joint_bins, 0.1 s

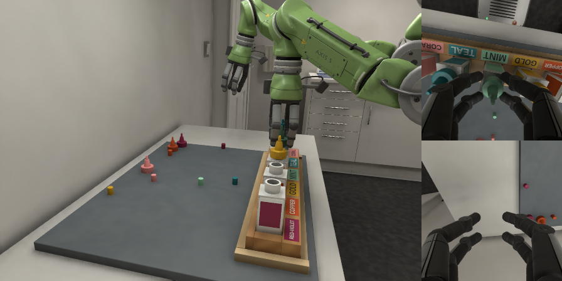R joints 22 9 76 34 133 130 31, 590 -396 206, 23 -8 -97, 17 99 -4, 33, tips 18 -24 146, 18 24 146, -18 24 147, -18 -25 147. L joints -37 -18 84 52 109 160 63, 407 -44 146, 0 0 -100, -12 99 0, 26, tips 19 21 147, 18 -21 147, -18 -21 146, -18 21 147. Torso joints 740. Base. Camera 403 651 355, 23 -92 -31, -97 -25 2

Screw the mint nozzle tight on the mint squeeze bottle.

128 128 128 128 128 128 128 66 128 128 128 128 128 128 128 128 128 128 128 128 128 127 128 129 127 130 173 53 128 128 128 128 128 128 128 128 128 128 128 128 128 128 128 128
